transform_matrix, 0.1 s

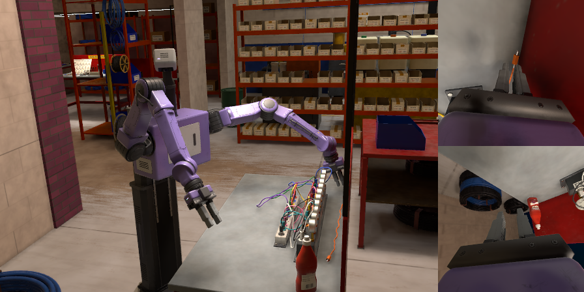R 574 -291 187, 68 -6 -73, 9 100 0, 27. L 579 597 45, 30 17 -94, 87 36 34, 13. Base. Camera 1528 -1254 859, -66 70 -29, 73 68 -5
right matrix: -0.728 0.091 0.680 0.574 0.068 0.996 -0.060 -0.291 -0.682 0.002 -0.731 0.187; gripper: 0.027
left matrix: -0.393 0.869 0.300 0.579 0.919 0.357 0.168 0.597 0.039 0.341 -0.939 0.045; gripper: 0.013
base: 0.000 0.000 0.000

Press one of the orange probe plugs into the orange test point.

right matrix: -0.728 0.091 0.679 0.574 0.068 0.996 -0.060 -0.291 -0.682 0.002 -0.731 0.187
left matrix: -0.392 0.861 0.323 0.593 0.920 0.367 0.140 0.589 0.002 0.352 -0.936 0.041
